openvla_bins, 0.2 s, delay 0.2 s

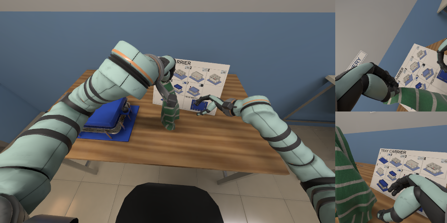R 133 -14 490, -72 41 57, 3 -79 61, 45, tips 12 11 105, 18 68 105, 3 69 105. L 0 -111 371, 4 19 98, -45 88 -15, 0, tips 14 -35 103, 19 -45 105, 5 -35 104. Base. Head 4 44. Camera 582, -1 -62 -78

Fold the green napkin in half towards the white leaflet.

128 128 127 127 127 129 140 128 128 128 128 128 128 128 128 128 128 126 126 128 128 128 2 128 128 128 128 128 128 128 128 128 128 128 128 128 128
